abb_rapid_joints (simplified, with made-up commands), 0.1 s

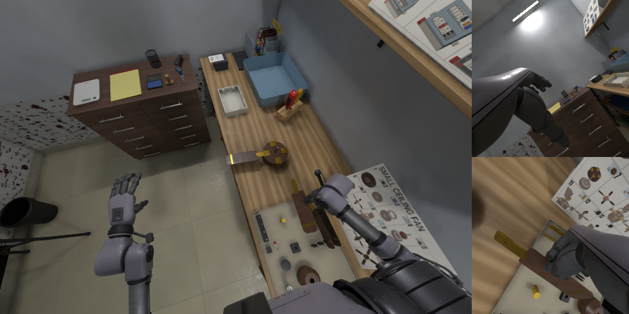R joints -35 42 125 36 -89 119, 225 -377 135, -2 60 -80, -15 -79 -59, 0, tips 15 40 124, 21 52 126, 5 52 125, -12 43 55, -28 40 51. L joints -25 17 131 12 -23 4, 448 280 328, 70 -12 -71, -70 12 -71, 96, tips 15 12 123, 26 -105 124, 5 -106 125, -16 -106 122, -40 -102 103. Torso joints 625. Base. Head -18 66. Camera 217 -18 915, 39 -13 -91, -31 -95 0
T_ROB_R: MoveAbsJ [-34.6,41.6,124.7,35.8,-88.9,118.7], v10, fine, tool0;
T_ROB_R: g_MoveTo 0.0;
T_ROB_R: Set_thumb [14.9,40.4,123.7];
T_ROB_R: Set_index [20.8,51.9,125.8];
T_ROB_R: Set_middle [5.0,51.5,124.9];
T_ROB_R: Set_ring [-11.8,43.1,55.4];
T_ROB_R: Set_little [-27.7,40.1,50.9];
T_ROB_L: MoveAbsJ [-24.7,16.9,131.4,12.1,-23.2,3.8], v10, fine, tool0;
T_ROB_L: g_MoveTo 96.0;
T_ROB_L: Set_thumb [15.0,12.0,123.1];
T_ROB_L: Set_index [25.9,-105.5,124.4];
T_ROB_L: Set_middle [5.0,-106.2,125.3];
T_ROB_L: Set_ring [-16.1,-106.3,121.7];
T_ROB_L: Set_little [-39.7,-102.0,103.2];
Set_torso [624.8];
Set_base [0.0,0.0,0.0];
Set_head [-18.0,66.0];

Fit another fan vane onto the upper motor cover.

T_ROB_R: MoveAbsJ [-34.0,44.9,123.4,41.9,-85.9,119.6], v300, fine, tool0;
T_ROB_R: Set_thumb [20.6,76.8,102.2];
T_ROB_R: Set_index [18.8,29.8,114.9];
T_ROB_R: Set_middle [5.0,33.6,113.7];
T_ROB_R: Set_ring [-11.6,42.7,55.8];
T_ROB_R: Set_little [-27.3,39.4,51.6];
T_ROB_L: MoveAbsJ [-24.8,17.0,131.4,12.0,-23.1,3.9], v10, fine, tool0;
T_ROB_L: Set_thumb [15.0,11.9,123.1];
T_ROB_L: Set_index [25.9,-105.4,124.4];
Set_base [0.2,0.1,0.0];
Set_head [-17.9,66.0];
